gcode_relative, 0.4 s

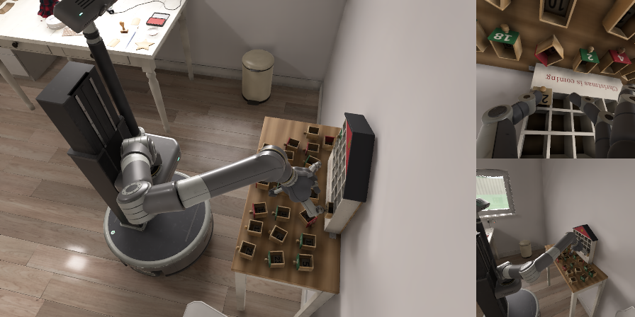R 768 -78 128, 62 15 -77, -23 97 0, 51, tips 0 -38 176, 30 121 160, 0 36 179, -30 124 157. Base. Camera 627 -616 1050, -14 56 -81, 97 24 -1

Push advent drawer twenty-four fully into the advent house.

G91 G1 X28.0 Y5.9 Z-2.5 A0.0 B0.0 C0.0 S50.9
M100 (index) 0.0 1.4 -0.3
